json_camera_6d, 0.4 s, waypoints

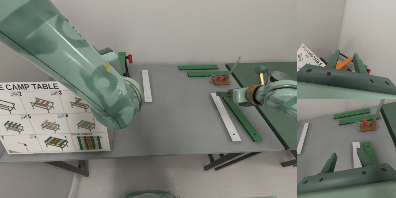R 349 -28 545, -13 -10 99, 98 -14 12, 62. L -180 -123 311, -62 -62 49, 79 -48 38, 43. Base. Camera 541, 0 -63 -78
{"right": {"position": [0.349, -0.028, 0.545], "rotation": [-0.123, -0.985, -0.121, 0.984, -0.137, 0.117], "gripper": 0.062}, "left": {"position": [-0.180, -0.123, 0.311], "rotation": [-0.001, -0.621, -0.784, 0.786, -0.485, 0.383], "gripper": 0.043}, "base": [0.000, 0.000, 0.000]}

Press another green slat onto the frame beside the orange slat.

{"right": {"position": [0.462, 0.044, 0.577], "rotation": [-0.113, -0.987, -0.112, 0.986, -0.125, 0.111], "gripper": 0.062}, "left": {"position": [-0.180, -0.123, 0.311], "rotation": [-0.001, -0.621, -0.784, 0.786, -0.486, 0.383], "gripper": 0.043}, "base": [0.000, 0.000, 0.000]}
